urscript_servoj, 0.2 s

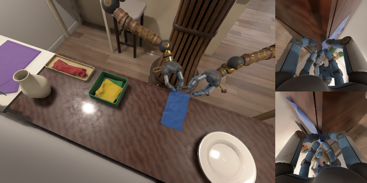R joints 57 63 -135 124 -21 -43 -30, 561 -9 13, 65 56 -51, -74 60 -30, 20, tips 0 -20 176, 21 0 176, 0 19 176, -21 0 176. L joints 95 51 -137 127 12 -27 -88, 532 98 11, 64 -58 -51, 76 57 31, 49, tips 0 34 179, 34 0 179, 0 -35 179, -34 0 179. Torso joints 353. Base. Camera 1036 -112 745, -44 -15 -88, -35 93 2
servoj([1.0033, 1.1020, -2.3568, 2.1593, -0.3635, -0.7543, -0.5320]) # right
rq_move(229) # right
set_thumb([0.000, -0.020, 0.176]) # right
set_index([0.021, 0.000, 0.176]) # right
set_middle([0.000, 0.019, 0.176]) # right
set_ring([-0.021, 0.000, 0.176]) # right
servoj([1.6542, 0.8876, -2.3976, 2.2093, 0.2168, -0.4775, -1.5430]) # left
rq_move(191) # left
set_thumb([0.000, 0.034, 0.179]) # left
set_index([0.034, 0.000, 0.179]) # left
set_middle([0.000, -0.035, 0.179]) # left
set_ring([-0.034, 0.000, 0.179]) # left
set_torso([0.353])
set_base([0.000, 0.000, 0.0000])

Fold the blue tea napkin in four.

servoj([1.0125, 1.1027, -2.3640, 2.1597, -0.3711, -0.7483, -0.5301]) # right
rq_move(226) # right
set_thumb([0.000, -0.021, 0.179]) # right
set_index([0.022, 0.000, 0.179]) # right
set_middle([0.000, 0.021, 0.179]) # right
set_ring([-0.022, 0.000, 0.179]) # right
set_thumb([0.000, 0.033, 0.179]) # left
set_middle([0.000, -0.034, 0.179]) # left
